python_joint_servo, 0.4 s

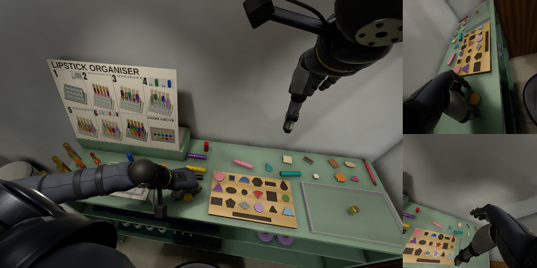R joints 147 19 -114 116 100 -67 91, 441 -13 414, 0 0 -100, 100 0 0, 96, tips 15 -12 123, 21 106 124, 4 106 125, -13 107 122, -28 104 102. L joints -5 59 -33 133 36 -51 11, 337 182 29, 0 0 -100, -72 69 0, 31, tips 15 -15 125, 15 -78 125, 7 -43 74, -10 -40 66, -21 -39 60. Torso joints 754. Base. Camera 121 32 642, 60 27 -75, 41 -91 0
right.servo_j([2.562, 0.330, -1.995, 2.020, 1.751, -1.162, 1.583])
right.gripper.move(0.096)
right.move_thumb(0.015, -0.012, 0.123)
right.move_index(0.021, 0.106, 0.124)
right.move_middle(0.004, 0.106, 0.125)
right.move_ring(-0.013, 0.107, 0.122)
right.move_little(-0.028, 0.104, 0.102)
left.servo_j([-0.081, 1.021, -0.579, 2.316, 0.625, -0.897, 0.184])
left.gripper.move(0.031)
left.move_thumb(0.015, -0.015, 0.125)
left.move_index(0.015, -0.078, 0.125)
left.move_middle(0.007, -0.043, 0.074)
left.move_ring(-0.010, -0.040, 0.066)
left.move_little(-0.021, -0.039, 0.060)
torso.move(0.754)
base.move(0.000, 0.000, 0.000)

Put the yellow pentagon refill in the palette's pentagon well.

left.servo_j([-0.091, 1.005, -0.593, 2.283, 0.605, -0.871, 0.170])
left.gripper.move(0.020)
left.move_thumb(0.015, -0.023, 0.125)
left.move_index(0.015, -0.071, 0.125)
